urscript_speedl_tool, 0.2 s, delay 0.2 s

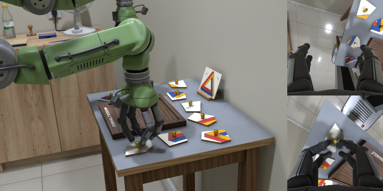R -31 431 801, 0 100 0, -79 0 62, 19, tips 18 -18 147, 18 17 146, -18 17 146, -18 -17 146. L -75 316 1279, 0 100 0, 48 0 -88, 126, tips 18 74 147, 18 -74 147, -18 -74 147, -18 74 147. Base. Camera 462, -2 37 93, 100 6 0

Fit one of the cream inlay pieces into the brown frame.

speedl(in_tool([0.001, -0.001, 0.005, 0.00, 0.01, -0.02]), a=5) # right
rq_move(242) # right
set_thumb([0.000, 0.016, -0.008]) # right
set_index([0.000, -0.021, -0.010]) # right
set_middle([0.000, -0.021, -0.010]) # right
set_ring([0.000, 0.021, -0.010]) # right
speedl(in_tool([0.000, 0.000, 0.000, 0.00, 0.00, 0.00]), a=5) # left
rq_move(0) # left
set_thumb([0.000, 0.000, 0.000]) # left
set_index([0.000, 0.000, 0.000]) # left
set_middle([0.000, 0.000, 0.000]) # left
set_ring([0.000, 0.000, 0.000]) # left
set_base([0.000, 0.000, 0.00])
